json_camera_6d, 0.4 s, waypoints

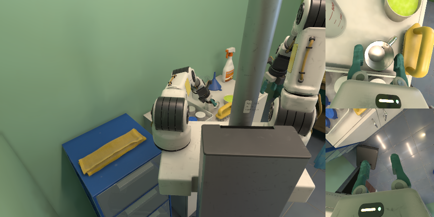R 482 -90 951, -2 68 74, 94 -25 25, 48. L 299 -45 1317, 51 44 74, 59 45 -67, 71. Camera 748, -6 -81 -59
{"right": {"position": [0.482, -0.090, 0.951], "rotation": [-0.350, -0.694, 0.629, 0.937, -0.246, 0.249], "gripper": 0.048}, "left": {"position": [0.299, -0.045, 1.317], "rotation": [0.624, -0.781, 0.031, 0.592, 0.446, -0.671], "gripper": 0.071}}

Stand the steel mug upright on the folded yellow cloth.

{"right": {"position": [0.482, -0.090, 0.952], "rotation": [-0.350, -0.694, 0.629, 0.937, -0.246, 0.249], "gripper": 0.048}, "left": {"position": [0.301, -0.047, 1.319], "rotation": [0.624, -0.781, 0.031, 0.592, 0.447, -0.671], "gripper": 0.071}}
